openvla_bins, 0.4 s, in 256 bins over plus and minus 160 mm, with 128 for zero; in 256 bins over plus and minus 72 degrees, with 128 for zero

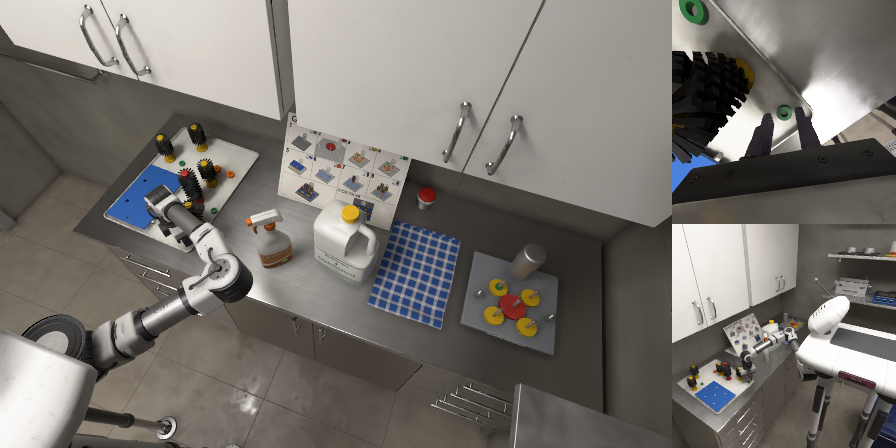R -492 48 1244, -4 52 85, 60 70 -40, 31. Base. Camera 1124, 3 -53 -85

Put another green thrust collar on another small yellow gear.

128 132 134 128 128 128 71 128 128 128
